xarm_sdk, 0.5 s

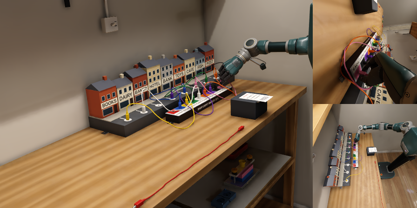R 646 -323 59, 67 9 -74, -15 99 -2, 5, tips 15 31 125, 16 57 126, 6 45 62, -10 43 56, -22 41 51. Base. Camera -219 1170 550, 62 -71 -32, -77 -63 -8
arm.set_servo_cartesian([646.4, -322.7, 59.4, -178.8, 42.2, -170.4])
arm.set_gripper_position(47)
arm.move_thumb(15.4, 30.9, 124.8)
arm.move_index(16.0, 57.0, 125.9)
arm.move_middle(6.4, 45.4, 62.2)
arm.move_ring(-10.2, 42.8, 55.8)
arm.move_little(-21.7, 41.4, 51.0)
base.move(0.0, 0.0, 0.0)

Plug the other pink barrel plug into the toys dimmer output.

arm.set_servo_cartesian([646.3, -322.9, 59.5, -178.8, 42.3, -170.4])
arm.set_gripper_position(84)
arm.move_thumb(15.2, 29.7, 124.8)
arm.move_index(14.9, 64.5, 125.5)
arm.move_middle(6.5, 43.9, 69.3)
arm.move_ring(-10.2, 41.3, 61.8)
arm.move_little(-21.3, 40.0, 55.8)
